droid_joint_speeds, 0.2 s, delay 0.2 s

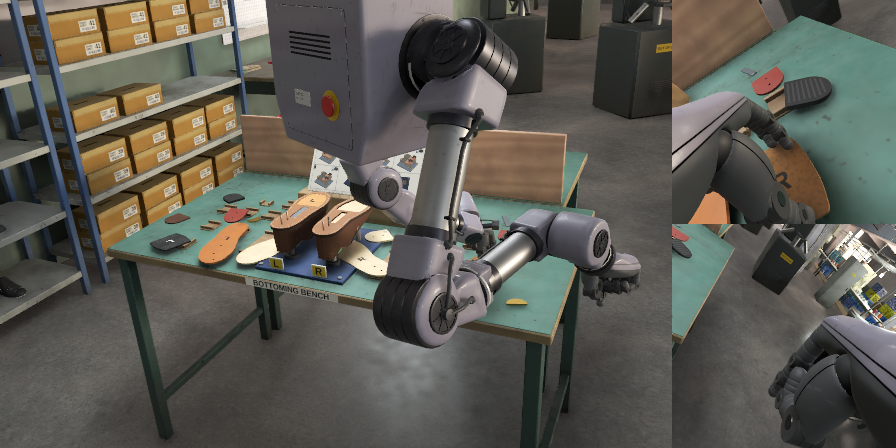R joints -38 15 135 10 -50 0, 307 -289 221, 16 0 -99, 97 19 16, 0, tips 21 45 81, 20 47 125, 5 43 75, -11 40 66, -27 37 60. L joints 15 -6 46 -40 -30 62, 552 234 20, 9 -10 -99, -86 -50 -3, 67, tips 15 -3 124, 23 -77 126, 5 -92 125, -11 -40 66, -27 -38 59. Torso joints 663. Base. Camera -599 -882 837, 48 78 -40, 84 -54 -7

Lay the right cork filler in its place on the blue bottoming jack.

[0.00, 0.00, 0.00, 0.00, 0.00, 0.00, 1.00, 0.000, 0.000, 0.000, 0.000, 0.000, 0.000, 0.000, 0.000, 0.000, 0.000, 0.000, 0.000, 0.000, 0.000, 0.000, 0.00, 0.00, 0.00, 0.00, 0.00, 0.00, 0.36, 0.000, 0.000, 0.000, -0.001, 0.014, 0.001, 0.000, 0.000, 0.000, 0.000, 0.000, 0.000, 0.000, 0.000, 0.000, 0.000, 0.000, 0.000, 0.00]
